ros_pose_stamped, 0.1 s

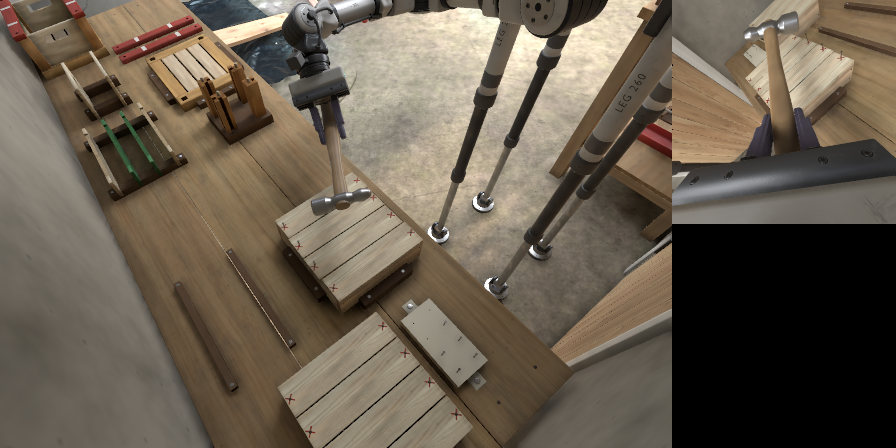R 638 -149 149, 27 77 -58, 86 -46 -22, 29. Base. Camera 932 329 686, -27 -47 -84, -81 59 -7
pose: {position: {x: 0.6384, y: -0.1490, z: 0.1491}, orientation: {x: -0.787, y: -0.412, z: -0.336, w: 0.313}}
gripper: {position: 0.0293}
base: {forward: 0.0000, left: 0.0000, turn_left: 0.000}

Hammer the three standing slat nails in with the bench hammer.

pose: {position: {x: 0.6376, y: -0.1488, z: 0.1543}, orientation: {x: -0.788, y: -0.353, z: -0.334, w: 0.379}}
gripper: {position: 0.0000}
base: {forward: 0.0000, left: -0.0001, turn_left: 0.000}
